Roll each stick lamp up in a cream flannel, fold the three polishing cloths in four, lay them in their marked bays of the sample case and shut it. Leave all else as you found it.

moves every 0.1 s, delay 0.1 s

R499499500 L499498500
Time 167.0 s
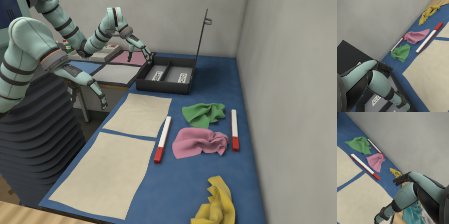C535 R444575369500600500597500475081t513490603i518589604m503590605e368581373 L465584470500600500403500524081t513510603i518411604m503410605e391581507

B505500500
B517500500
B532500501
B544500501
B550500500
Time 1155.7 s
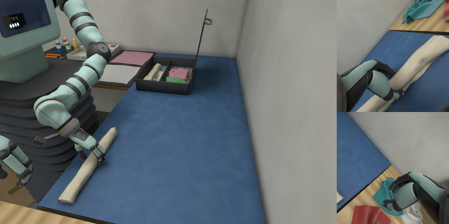C535 R434572305500600500599500485029t512519605i518560605m503560605e343507289 L437628363502600499402503521039t513485604i518435605m503433605e433565438

Lt501490498i500507499m500503499
Lt501484496i499511498m500505499
Lt501485496i499510498m500506499
Lt501489498i500508499m500506500
Li500509499
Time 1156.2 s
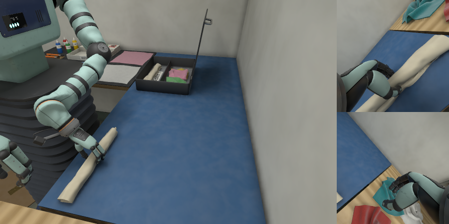C535 R434572305500600500599500485029t512519605i518560605m503560605e343507289 L437628363502600499402503521024t513476603i517441604m503439604e433565438

Lt501489497i500510498m500504499
Lt501488497i499511498m500504499
Lt501487497m500505499
hold
Li500511497
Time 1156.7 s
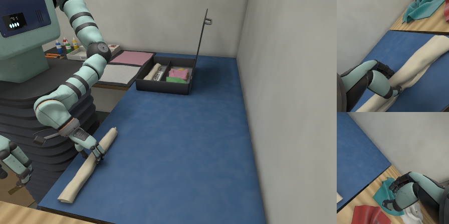C535 R434572305500600500599500485029t512519605i518560605m503560605e343507289 L437628363502600499402503521023t513476604i517441605m503440605e433565438

Lt502486496i500512497
Lt502485496m501505499
hold
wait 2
L500496501
L500493501
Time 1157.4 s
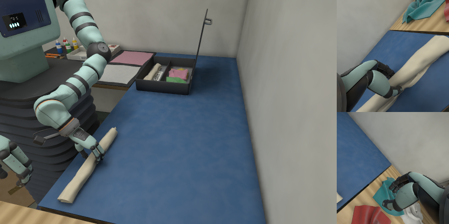C535 R434572305500600500599500485029t512519605i518560605m503560605e343507289 L437628363502600499402503521023t513477604i518442605m504441605e433565438

L500490501m500505498
L500488502
L500486502
L501486501501500500500m500505499
L501486501
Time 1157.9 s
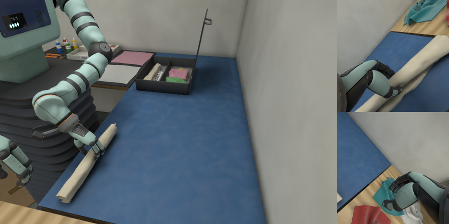C535 R434572305500600500599500485029t512519605i518560605m503560605e343507289 L437623363502600499402502521023t513477604i518442605m504441605e434565440

L500486502e504496499
L500487502e506494498
L501488501e506493498
L500490501e506493497
L500492501e505494497
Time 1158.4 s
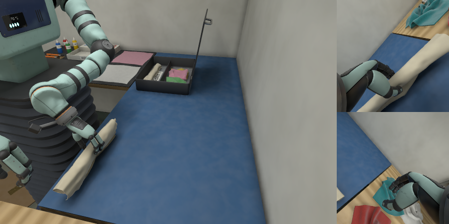C535 R434572305500600500599500485029t512519605i518560605m503560605e343507289 L438616363502600500402502521023t513477604i518442605m504441605e437562440

Le503496498
hold
hold
hold
hold
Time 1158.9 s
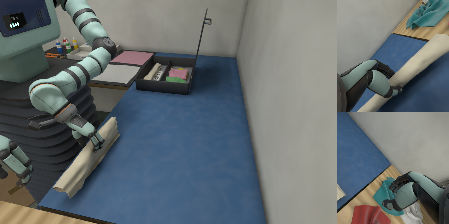C535 R434572305500600500599500485029t512519605i518560605m503560605e343507289 L438615363502600500402502521023t513477604i518442605m504441605e439561439

hold
Li500512497
hold
hold
Lt501484495i499512497
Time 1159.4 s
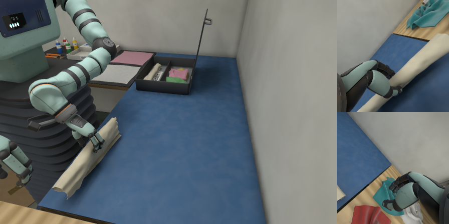C535 R434572305500600500599500485029t512519605i518560605m503560605e343507289 L438615363502600500402502521023t513477604i518442605m504441605e439561439

Lm500506498
hold
Lt501498500i499502500m500501500
Lt501492498i499506498m500503499
Lt502485496i499510497m500505498
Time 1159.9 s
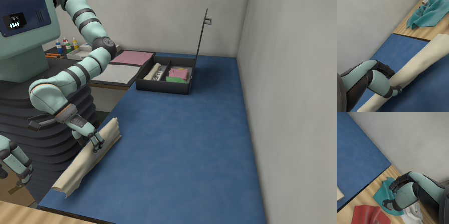C535 R434572305500600500599500485029t512519605i518560605m503560605e343507289 L438615363502600500402502521023t512477604i518442606m504441605e439561439

Lt502483495i500512497m500506498
hold
Lt502483495
hold
hold
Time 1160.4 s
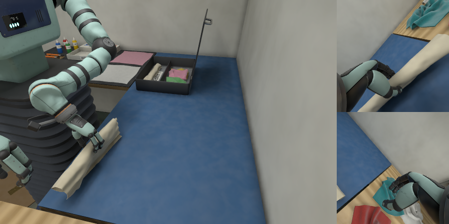C535 R434572305500600500599500485029t512519605i518560605m503560605e343507289 L438615363502600500402502521023t512477604i518443606m504441605e439561439

hold
hold
hold
hold
hold
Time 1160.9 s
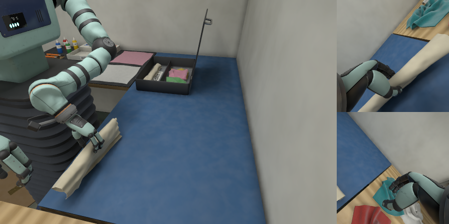C535 R434572305500600500599500485029t512519605i518560605m503560605e343507289 L438615363502600500402502521023t512477604i518443606m504441605e439561439

hold
hold
hold
hold
hold
